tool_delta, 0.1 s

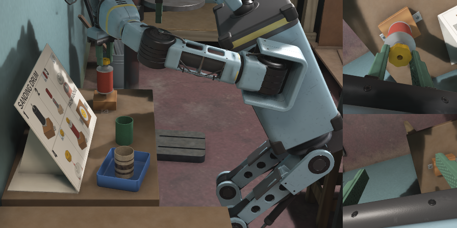R -16 645 1948, 0 100 0, -1 0 -100, 110. L -192 760 1784, 0 100 0, -65 0 -76, 33. Camera 929, 2 47 88, 100 -4 0

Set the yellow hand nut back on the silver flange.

R500500500 L500500501500500500512
